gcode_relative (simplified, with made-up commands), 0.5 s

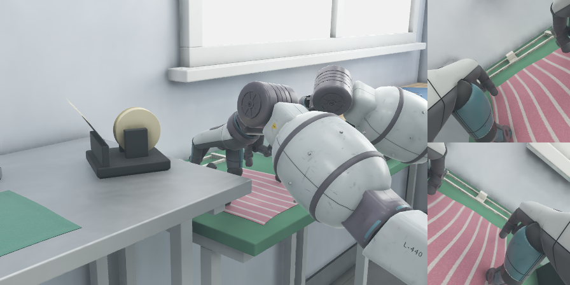R 590 1 28, 19 0 -98, 98 -1 19, 46, tips 20 12 152, 22 103 153, 8 55 93. L 591 191 28, 19 0 -98, -98 0 -19, 46, tips 21 -12 152, 21 -103 153, 8 -54 93. Base. Camera -52 900 375, 64 -72 -25, -75 -67 0

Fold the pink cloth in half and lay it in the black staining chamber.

T1 G91 G1 X0.0 Y-0.7 Z-4.6 A0.0 B0.0 C0.0 S45.8
T1 M100 (thumb) -1.0 0.5 0.0
T2 G91 G1 X0.5 Y0.0 Z-4.1 A0.0 B0.0 C0.0 S45.8
